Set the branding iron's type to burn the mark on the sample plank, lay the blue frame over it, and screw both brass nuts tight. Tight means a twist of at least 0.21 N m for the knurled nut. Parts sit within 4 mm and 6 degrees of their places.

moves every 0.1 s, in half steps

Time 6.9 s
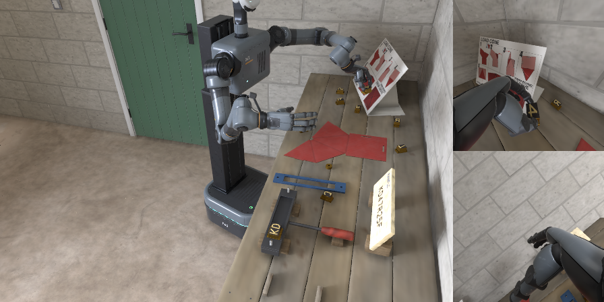C537 R553675534583516554556487418096t517487622i529606624m506607625r482607621e480732593 L655714651533585458431492429016t516476623i525432625m506456564r487458557e612680740

hold
hold
hold
B500500496
B500500489
B500500480
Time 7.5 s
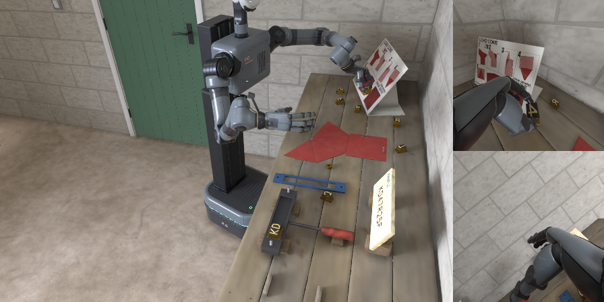C537 R551675533584517552554487417096t517487622i529606624m506607625r482607621e479732594 L654714648532585458429492430016t516476623i525432625m506456564r487458557e613680739

B500500472
R497500498 L498498496 B500500465
R496500500 Lt505485496m500499499r500499499 B500500459
B500500453
B500500447
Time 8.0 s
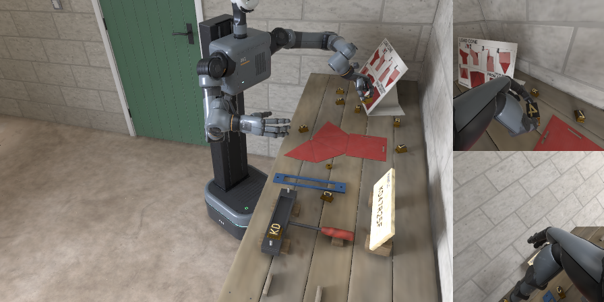C537 R527675526591516539541487410096t517487622i529606624m506607625r482607621e466732597 L647714624525585453419492441016t517476623i525432625m506455563r486457556e620680722

B500500441
R497500498 L497496498 B500500436
B500500431
B500500427
B500500423
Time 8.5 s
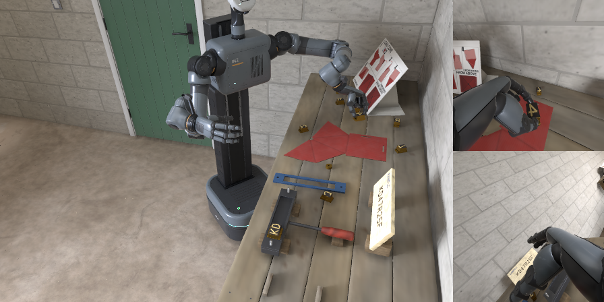C537 R485676523598516514517487402096t517487622i529606624m506607625r482607621e445732607 L626714587512585448407492464016t517476623i525432625m506455563r486457556e625680689

R498498503 B500500421
B500500418
R497500501 B500500417
B500500417
B500500418
